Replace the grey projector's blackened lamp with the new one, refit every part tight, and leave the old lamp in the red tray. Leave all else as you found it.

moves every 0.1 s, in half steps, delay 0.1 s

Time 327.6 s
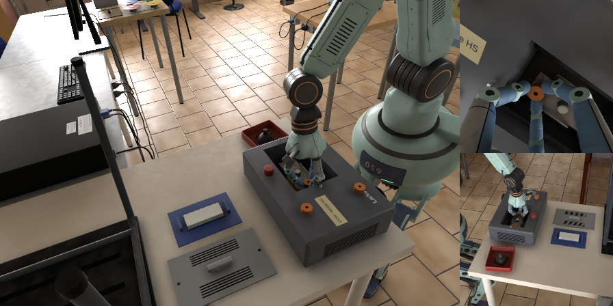C540 R539647390507598481470520593019t500481646i515508646m485509646e588519420

R504500501500610500500
R504500499500600500500i487494493
R503498499500578500500
R503498499500558500500t500508496i490495495m510494495
R500500500500526500500t500503499i497498499m504498499
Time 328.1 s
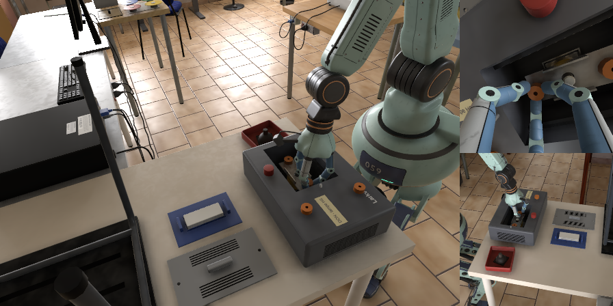C540 R539647390488598484559520578019t500481646i514508646m484508646e595516422

R500498500500494500500t500499500i501500500m499500500
R499496502500460500500t500497500i503502500m497501500
R497496501500434500500t500496500
R496494501500410500500
R496492501500392500500t500499500m499501500
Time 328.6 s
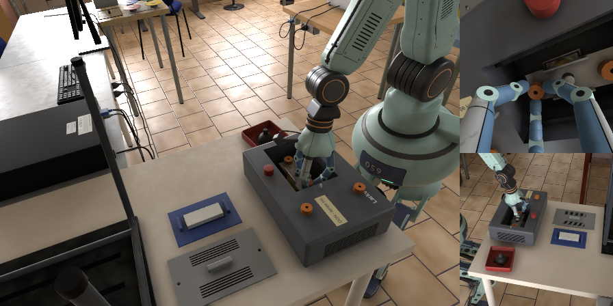C540 R539646390490598482546520587025t500479646i517510646m482509647e595516422

R496494499500384500500i502501500m499502500
R496496499500384500500m499502500
R496500499500384500500i502501500
R497502497500384500500
R497506497500386500500
